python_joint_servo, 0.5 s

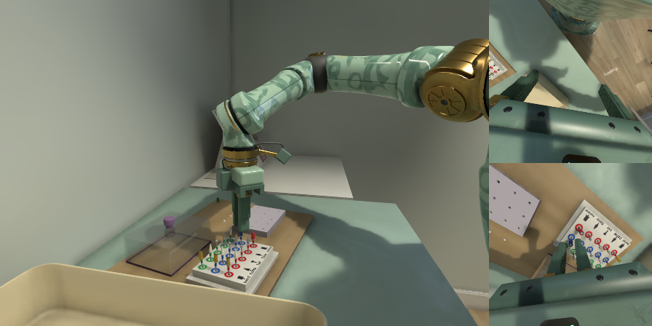R joints -24 98 19 116 114 -86 55, 400 -438 80, 0 0 -100, 0 100 0, 17. L joints 134 13 -81 119 -88 107 -106, 285 1 319, 0 0 -100, 0 100 0, 110. Torso joints 249. Base. Camera 611 65 335, -39 -89 -24, -92 40 0
right.servo_j([-0.413, 1.718, 0.336, 2.020, 1.992, -1.501, 0.958])
right.gripper.move(0.017)
left.servo_j([2.342, 0.224, -1.408, 2.071, -1.542, 1.869, -1.853])
left.gripper.move(0.110)
torso.move(0.249)
base.move(0.000, 0.000, 0.000)

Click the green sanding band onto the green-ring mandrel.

right.servo_j([-0.252, 1.367, 0.476, 1.811, 2.055, -1.996, 0.805])
left.servo_j([2.341, 0.225, -1.409, 2.072, -1.543, 1.868, -1.853])
